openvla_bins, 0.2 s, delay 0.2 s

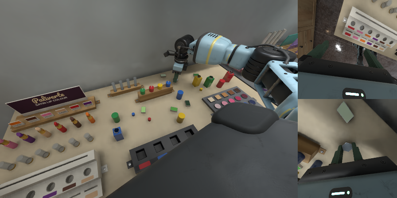R 165 -126 697, -1 64 77, 36 -71 60, 28. L -421 254 146, 0 64 77, 85 -41 34, 110. Base. Head -32 50. Camera 1253, 0 -64 -77

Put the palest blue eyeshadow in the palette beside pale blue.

143 134 105 128 132 133 59 128 128 128 128 128 128 255 128 128 128 128 128
